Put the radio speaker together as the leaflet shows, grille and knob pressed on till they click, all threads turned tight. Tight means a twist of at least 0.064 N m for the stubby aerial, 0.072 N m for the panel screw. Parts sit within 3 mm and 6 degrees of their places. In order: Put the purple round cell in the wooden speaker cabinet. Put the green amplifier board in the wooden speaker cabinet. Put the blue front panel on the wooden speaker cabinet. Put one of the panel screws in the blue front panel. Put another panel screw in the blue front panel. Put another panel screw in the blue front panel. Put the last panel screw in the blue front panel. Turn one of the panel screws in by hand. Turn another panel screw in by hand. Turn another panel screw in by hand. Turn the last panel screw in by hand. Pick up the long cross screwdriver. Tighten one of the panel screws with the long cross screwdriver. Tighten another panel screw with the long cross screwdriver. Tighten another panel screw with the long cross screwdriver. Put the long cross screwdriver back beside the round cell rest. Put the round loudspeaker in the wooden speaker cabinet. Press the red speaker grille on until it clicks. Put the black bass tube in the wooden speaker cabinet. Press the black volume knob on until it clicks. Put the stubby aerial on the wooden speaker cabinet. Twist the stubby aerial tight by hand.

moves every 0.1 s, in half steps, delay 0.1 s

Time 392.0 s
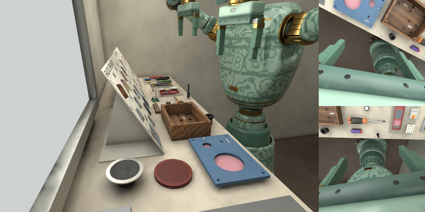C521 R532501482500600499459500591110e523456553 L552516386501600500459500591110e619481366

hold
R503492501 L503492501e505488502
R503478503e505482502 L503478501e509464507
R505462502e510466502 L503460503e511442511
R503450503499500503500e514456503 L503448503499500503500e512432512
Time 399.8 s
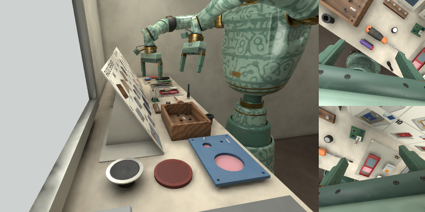C521 R487554501500600500425500566110e517485566 L536545472477595477449509586110e569467420

L541536598514506507500
L530522568511504506500
L517510536
hold
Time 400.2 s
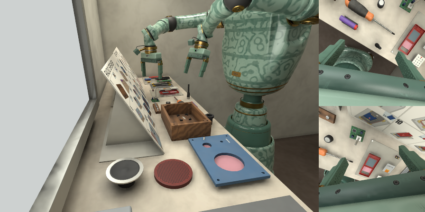C521 R487554501500600500425500566110e517485566 L543551488473595484451500587110e567471429

L503500501502502499500
hold
hold
L500498500 B501502498
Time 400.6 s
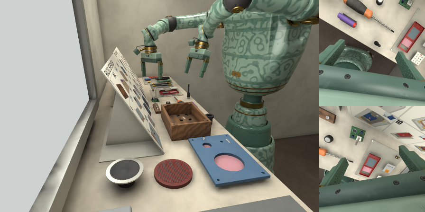C521 R487554501500600500425500566110e517485566 L543551488473595485452500588110e567472429

B503510492
B507522481
B511535470
B515545462
